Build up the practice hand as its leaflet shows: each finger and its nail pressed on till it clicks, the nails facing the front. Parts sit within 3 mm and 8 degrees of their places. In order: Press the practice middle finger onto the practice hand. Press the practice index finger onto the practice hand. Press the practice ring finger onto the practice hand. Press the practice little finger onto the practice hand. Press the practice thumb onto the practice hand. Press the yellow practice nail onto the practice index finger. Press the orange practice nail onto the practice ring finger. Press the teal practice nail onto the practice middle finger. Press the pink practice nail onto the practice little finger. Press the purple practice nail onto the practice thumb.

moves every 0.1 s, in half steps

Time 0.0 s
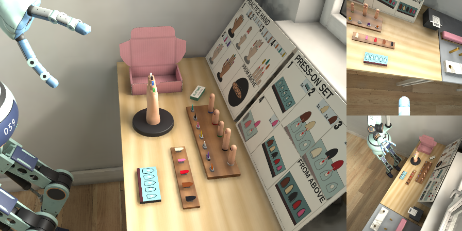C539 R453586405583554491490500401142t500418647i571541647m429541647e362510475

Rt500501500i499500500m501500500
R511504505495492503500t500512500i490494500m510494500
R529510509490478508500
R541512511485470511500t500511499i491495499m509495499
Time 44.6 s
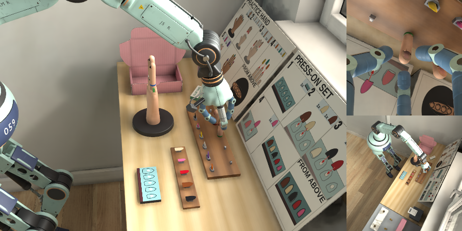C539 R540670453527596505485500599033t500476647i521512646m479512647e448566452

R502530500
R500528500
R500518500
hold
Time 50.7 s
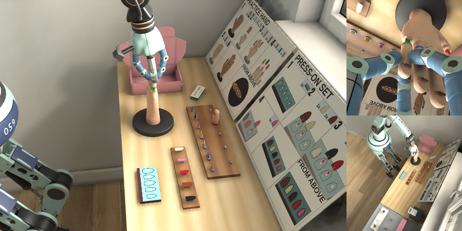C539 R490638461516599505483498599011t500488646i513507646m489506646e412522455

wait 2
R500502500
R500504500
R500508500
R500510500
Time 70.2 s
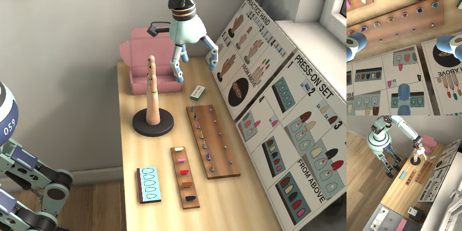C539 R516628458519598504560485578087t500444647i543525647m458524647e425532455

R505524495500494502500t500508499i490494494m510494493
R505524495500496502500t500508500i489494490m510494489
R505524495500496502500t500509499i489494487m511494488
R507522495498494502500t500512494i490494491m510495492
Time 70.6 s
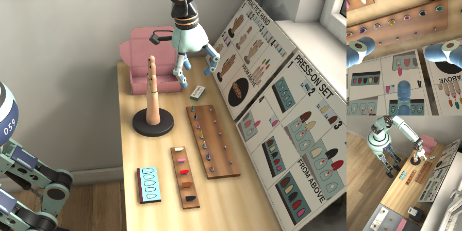C539 R518633457517598504558487581058t500454646i529517635m472516635e428535454

R505524495498494502500t500512491i491495495m510495496
R505524497500494502500t500512488i491495499m509495499
R505524495500496502500t500511491i490494499m510494499
R505524495498496502500t500509495i495497500m505497500
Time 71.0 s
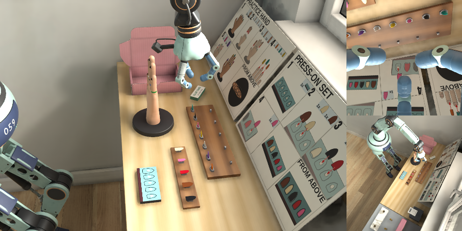C539 R519638456515599504554488583032t500470633i518510633m482510633e431539454

R505524495498494500500t500507499i495497500m504497500
R505524495500494500500t500505500
R505524495500496502500t500505500
R505524495500496502500t500508500
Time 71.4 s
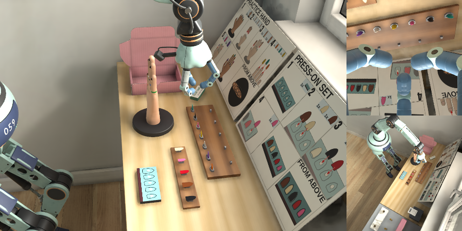C539 R520644455515599503551490585023t500477633i515509633m485508633e434542454

R505524495498494502500
R505522495498494502500t500503500m501500500
R505524495500496502500t500501498i497498498m504498498
R505526495500496502500t500501500i500500499m501500500
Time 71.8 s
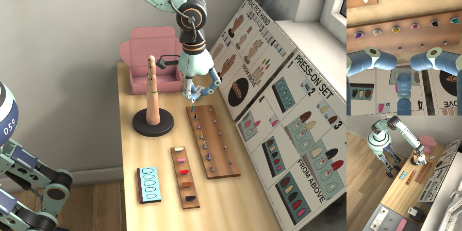C539 R521649454513599503548491587017t500482632i514508632m487508632e437546453

R505524495498494502500
R505524495498494502500i501501501m498501501
R505524495500494500500t500501500
R505524495500494500500
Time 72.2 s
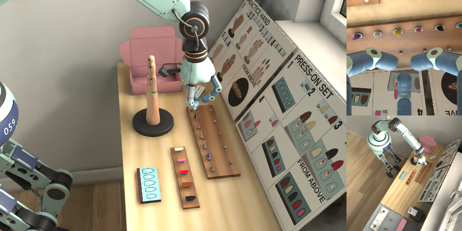C539 R522654453512599503544492589018t500483633i515509633m486508633e439549453

R505524495498496502500
R507522497498496502500
R505524497500494502500
R505524495500494502500
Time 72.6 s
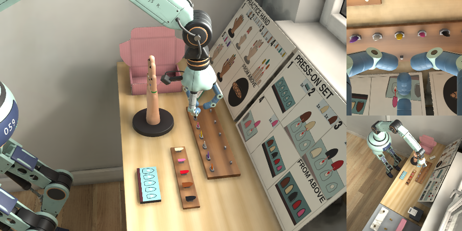C539 R523660452510599502541494591018t500483633i515509633m485508633e442553453

R505524495498492502500
R505524495498490502500
R505524497
R503524497500498502500
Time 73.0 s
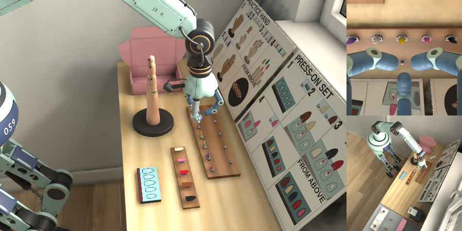C539 R525665451509600502536495593018t500483633i515509633m485508633e444558452

R503524497
R505524497
R504524499
R502524498
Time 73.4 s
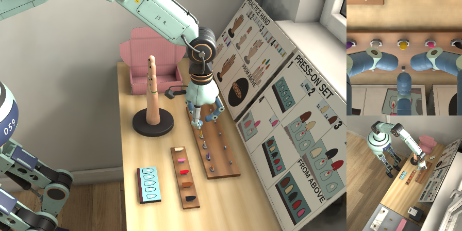C539 R525670451508600501536496593018t500483633i515509633m485508633e446562452

R502526498
R502526498
R502526500
R502524500
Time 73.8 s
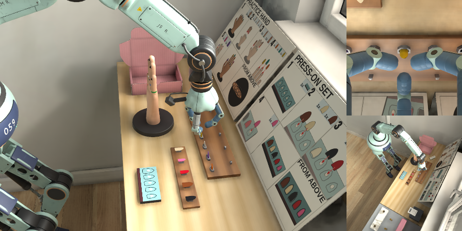C539 R526676451508600501536496593018t500483633i515509633m485508633e448566452

R502514500
hold
hold
R500510500
R498520500
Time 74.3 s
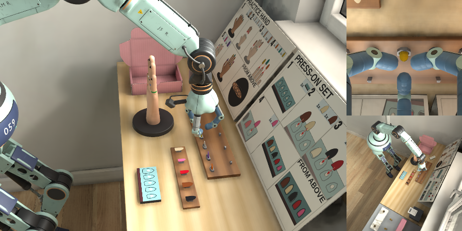C539 R526678451508600501536496593018t500483633i515509633m485508633e449568452

R498522498
R500516498
R500508500
hold
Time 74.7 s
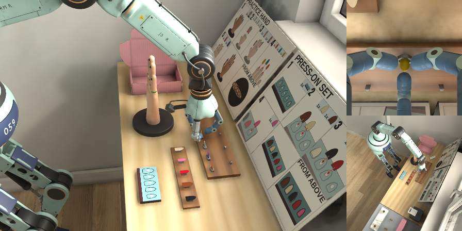C539 R526681450508600501536496593018t500483633i515509633m485508633e450570452

hold
Rt500505500i496497500m505497500
hold
Rt500505500i495497500
